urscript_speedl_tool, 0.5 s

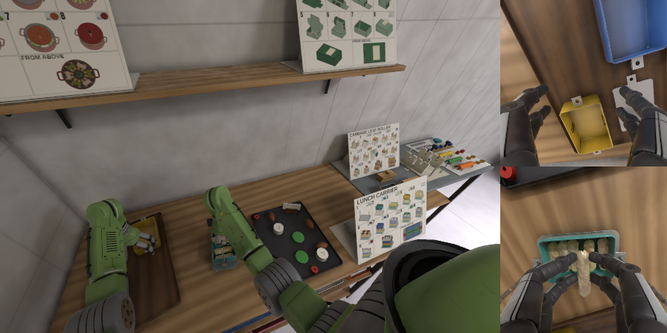R -108 738 406, 0 100 -1, 13 -1 -99, 15, tips 18 -16 146, 18 15 146, -18 15 146, -18 -16 146. L -451 737 349, 0 100 0, -98 0 -17, 106, tips 18 62 147, 18 -61 147, -18 -61 147, -18 61 147. Base. Camera 1688, 0 65 76, 100 0 0

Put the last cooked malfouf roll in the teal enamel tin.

speedl(in_tool([-0.018, 0.002, 0.000, 0.00, 0.00, -0.09]), a=5) # right
rq_move(255) # right
set_thumb([0.000, 0.000, 0.000]) # right
set_index([0.000, 0.000, 0.000]) # right
set_middle([0.000, 0.000, 0.000]) # right
set_ring([0.000, 0.000, 0.000]) # right
speedl(in_tool([0.000, 0.000, 0.000, 0.00, 0.00, 0.00]), a=5) # left
rq_move(40) # left
set_thumb([0.000, 0.000, 0.000]) # left
set_index([0.000, 0.000, 0.000]) # left
set_middle([0.000, 0.000, 0.000]) # left
set_ring([0.000, 0.000, 0.000]) # left
set_base([0.000, 0.000, 0.000])
